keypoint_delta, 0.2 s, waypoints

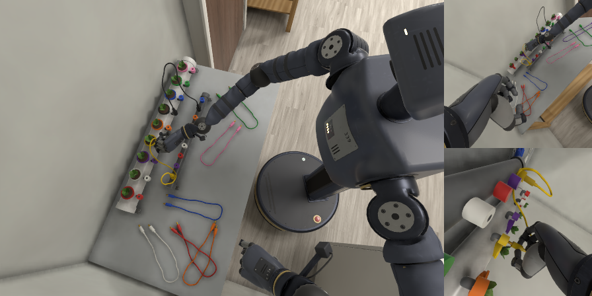R -343 974 381, -94 17 30, -30 0 -95, 0, tips 18 36 105, 19 57 107, 7 45 63, -10 43 56, -22 42 51. L 55 704 -54, 0 100 0, 83 0 -56, 11, tips 17 -29 106, 17 -66 108, 6 -43 74, -10 -40 66, -22 -39 60. Base. Camera 1106, -5 94 33, 100 5 0

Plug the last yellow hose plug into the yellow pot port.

R501503501499500496502500504t503515492i504483488m500500500r500499500l501500500 L499500500504500498497500503t500500500i500500500m500500500r500500500l500500500 B500500500
